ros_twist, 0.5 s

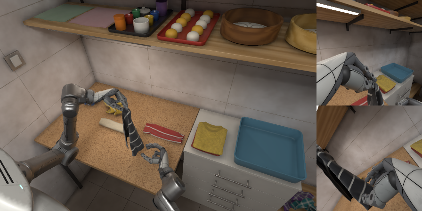R 520 -55 993, 8 98 -20, 100 -8 0, 32, tips 15 27 134, 26 75 136, 7 75 135, -11 44 71. L 580 64 1188, 3 -68 -73, -91 28 -30, 0, tips 17 -42 136, 27 -53 135, 7 -52 136, -11 -46 61. Base. Camera 83 -368 1806, 64 33 -69, 41 -91 -5

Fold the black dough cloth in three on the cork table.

right_twist: {linear: {x: 0.008, y: -0.015, z: 0.001}, angular: {x: 0.00, y: 0.00, z: -0.03}}
right_gripper: {position: 0.032}
right_thumb: {thumb_x: 0.000, thumb_y: 0.000, thumb_z: 0.000}
right_index: {index_x: 0.000, index_y: 0.000, index_z: 0.000}
right_middle: {middle_x: 0.000, middle_y: 0.000, middle_z: 0.000}
right_ring: {ring_x: 0.000, ring_y: 0.000, ring_z: 0.000}
left_twist: {linear: {x: 0.005, y: 0.004, z: 0.001}, angular: {x: -0.01, y: 0.00, z: 0.44}}
left_gripper: {position: 0.000}
left_thumb: {thumb_x: 0.000, thumb_y: 0.000, thumb_z: 0.000}
left_index: {index_x: 0.000, index_y: 0.000, index_z: 0.000}
left_middle: {middle_x: 0.000, middle_y: 0.000, middle_z: 0.000}
left_ring: {ring_x: 0.000, ring_y: 0.000, ring_z: 0.000}
cmd_vel: {linear: {x: 0.000, y: 0.000}, angular: {z: 0.000}}
